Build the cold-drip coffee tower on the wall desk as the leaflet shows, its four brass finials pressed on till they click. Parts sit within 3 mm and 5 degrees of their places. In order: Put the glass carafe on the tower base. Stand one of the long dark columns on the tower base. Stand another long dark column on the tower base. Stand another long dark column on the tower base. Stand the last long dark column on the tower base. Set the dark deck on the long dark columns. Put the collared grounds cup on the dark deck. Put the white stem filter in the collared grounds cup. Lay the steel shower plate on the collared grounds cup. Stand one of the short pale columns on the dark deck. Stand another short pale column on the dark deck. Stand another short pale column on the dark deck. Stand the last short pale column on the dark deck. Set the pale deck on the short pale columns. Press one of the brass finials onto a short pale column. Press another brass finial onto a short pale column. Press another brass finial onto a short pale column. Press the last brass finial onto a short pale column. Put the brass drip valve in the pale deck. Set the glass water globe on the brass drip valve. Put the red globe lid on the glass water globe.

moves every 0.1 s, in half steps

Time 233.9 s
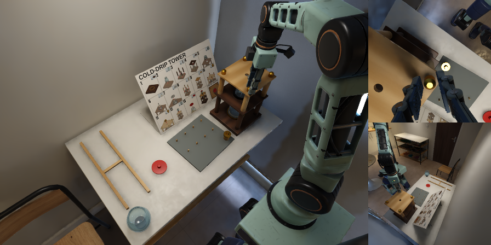C552 R564652410500600500500500400027e567552328

R498480501
R498490501497502499500
R498496501
R500500500500500500500
hold
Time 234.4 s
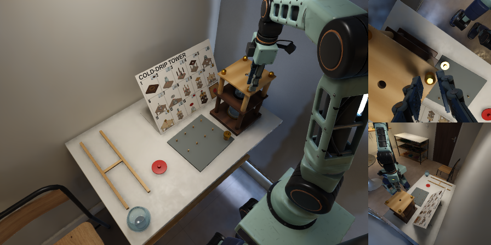C552 R564650411500600500499500400027e567552327

R500500500500500500473
hold
hold
hold
hold
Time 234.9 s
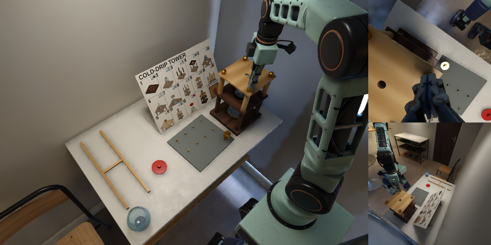C552 R564650410500600500499500400000e567552327

hold
R500502500
R500508500
R500514500
R500516500
